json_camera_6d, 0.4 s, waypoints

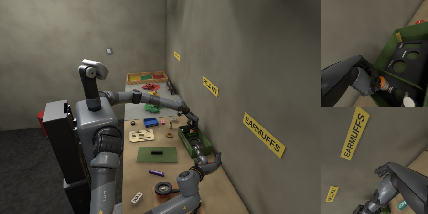R 226 217 852, 10 -51 85, 93 34 10, 96, tips 17 -13 122, 29 106 123, 6 107 125, -18 107 121. L 259 166 1420, 4 88 47, -96 -10 26, 4, tips 17 -31 123, 25 -59 124, 6 -45 63, -14 -42 56. Base. Camera 1709, -1 -88 -48
{"right": {"position": [0.226, 0.217, 0.852], "rotation": [0.342, -0.787, -0.513, 0.934, 0.343, 0.096], "gripper": 0.096, "thumb": [0.017, -0.013, 0.122], "index": [0.029, 0.106, 0.123], "middle": [0.006, 0.107, 0.125], "ring": [-0.018, 0.107, 0.121]}, "left": {"position": [0.259, 0.166, 1.420], "rotation": [-0.272, 0.463, -0.844, -0.962, -0.096, 0.257], "gripper": 0.004, "thumb": [0.017, -0.031, 0.123], "index": [0.025, -0.059, 0.124], "middle": [0.006, -0.045, 0.063], "ring": [-0.014, -0.042, 0.056]}, "base": [0.000, 0.000, 0.000]}

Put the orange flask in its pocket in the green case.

{"right": {"position": [0.226, 0.217, 0.852], "rotation": [0.342, -0.787, -0.514, 0.934, 0.343, 0.096], "gripper": 0.096, "thumb": [0.017, -0.013, 0.122], "index": [0.029, 0.106, 0.124], "middle": [0.006, 0.107, 0.125], "ring": [-0.018, 0.107, 0.121]}, "left": {"position": [0.259, 0.166, 1.419], "rotation": [-0.271, 0.463, -0.844, -0.962, -0.096, 0.256], "gripper": 0.003, "thumb": [0.017, -0.030, 0.123], "index": [0.025, -0.059, 0.124], "middle": [0.006, -0.045, 0.064], "ring": [-0.013, -0.042, 0.057]}, "base": [0.000, 0.000, 0.001]}
